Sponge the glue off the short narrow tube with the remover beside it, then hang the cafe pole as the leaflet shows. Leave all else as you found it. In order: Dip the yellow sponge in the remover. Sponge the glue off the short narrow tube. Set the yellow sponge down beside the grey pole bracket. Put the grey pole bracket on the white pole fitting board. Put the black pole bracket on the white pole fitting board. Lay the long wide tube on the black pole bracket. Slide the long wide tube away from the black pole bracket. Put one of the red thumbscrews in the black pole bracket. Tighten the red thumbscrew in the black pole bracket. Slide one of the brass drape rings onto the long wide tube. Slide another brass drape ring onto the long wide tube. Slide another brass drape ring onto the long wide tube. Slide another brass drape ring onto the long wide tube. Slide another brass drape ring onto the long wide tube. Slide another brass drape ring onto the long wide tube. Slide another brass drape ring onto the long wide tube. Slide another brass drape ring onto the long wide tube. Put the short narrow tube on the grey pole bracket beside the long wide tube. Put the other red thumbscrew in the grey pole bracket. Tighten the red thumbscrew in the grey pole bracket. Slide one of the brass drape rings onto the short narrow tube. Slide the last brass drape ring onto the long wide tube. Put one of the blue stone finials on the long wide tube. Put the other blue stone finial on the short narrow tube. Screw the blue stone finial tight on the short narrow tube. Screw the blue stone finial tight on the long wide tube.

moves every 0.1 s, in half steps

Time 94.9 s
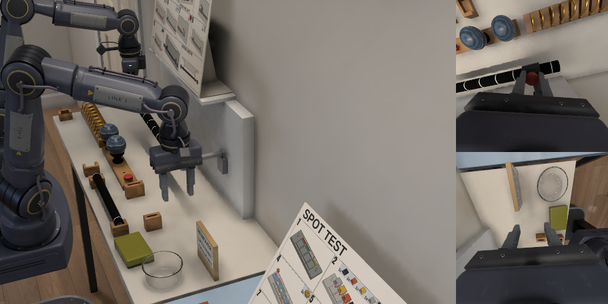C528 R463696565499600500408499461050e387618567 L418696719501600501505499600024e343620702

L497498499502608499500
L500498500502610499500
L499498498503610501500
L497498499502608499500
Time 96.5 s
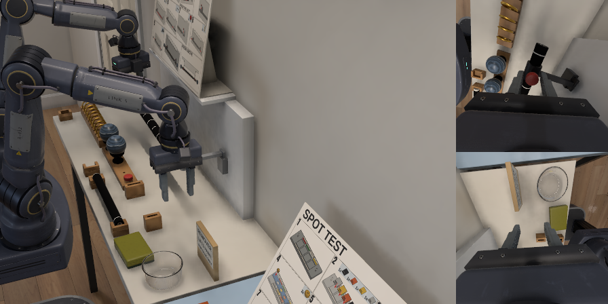C528 R463696565499600500408499461050e387618567 L419696719502600501579498561035e342621704

L497500499500392500500
L497498499497390499500
L500498500497392499500
L498498501497392499500
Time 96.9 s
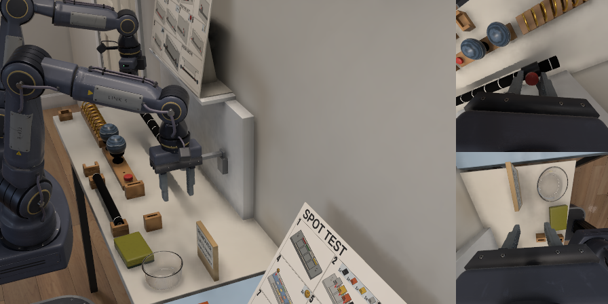C528 R463696565499600500408499461050e387618567 L419696719502600501502499600035e342620702

L497500499499390498500
L497500499499392498500
L499498498497394499500
L500498500497390499500
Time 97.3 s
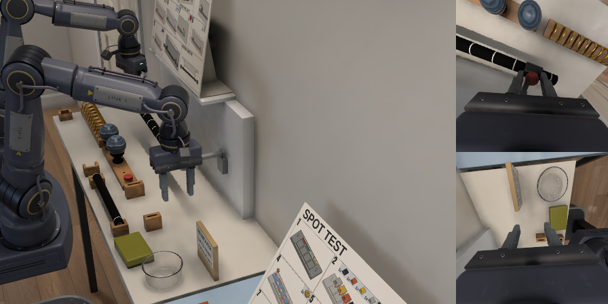C528 R463696565499600500408499461050e387618567 L419695719502600501429501571035e343619700

L498500501499392498500
L497500499499392498500
L497498499497394499480
L497498499497390499500
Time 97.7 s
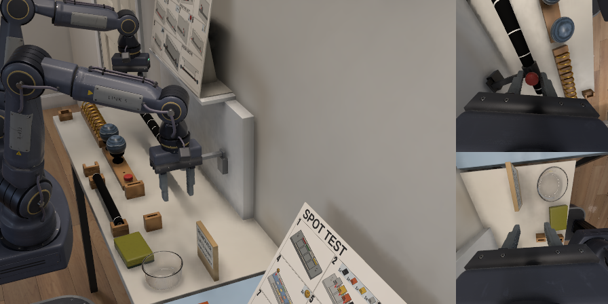C528 R463696565499600500408499461050e387618567 L419696719502600501400502498035e344619698

L497498499499406498500
L497500499500482500500
L498500501500556500500
L497500499501572502500
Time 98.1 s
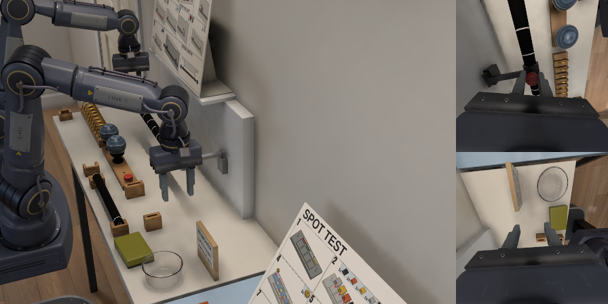C528 R463696565499600500408499461050e387618567 L419696719502600501400502497024e344619698

L497500499501552502500
L498500501500538500500
L498500501500536500500
L498498501500536500500
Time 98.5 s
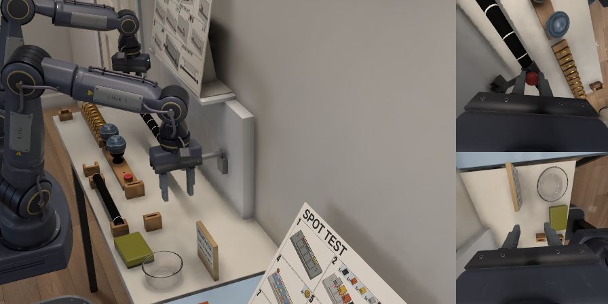C528 R463696565499600500408499461050e387618567 L419696719501600501404501527024e344619699

L497498499502536499500
L497500499502534499500
L498498501500534500500
L498498501500536500500
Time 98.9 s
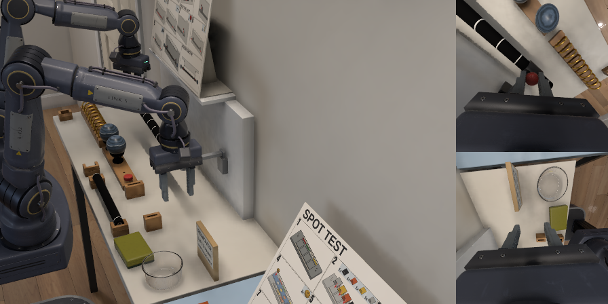C528 R463696565499600500408499461050e387618567 L419696719501600500414501551024e344619700

L497500499502536499500
L497500499502536499500
L498498501502540499500
L498498501502566499500
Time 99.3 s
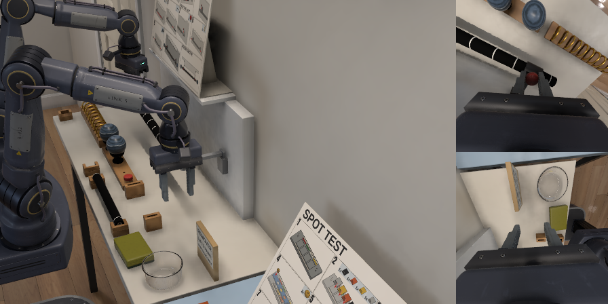C528 R463696565499600500408499461050e387618567 L418696719501600501433500575024e343620701

L498498501502592499500
L498498501502606499500
L498500501502608499500
L497500499502610499500
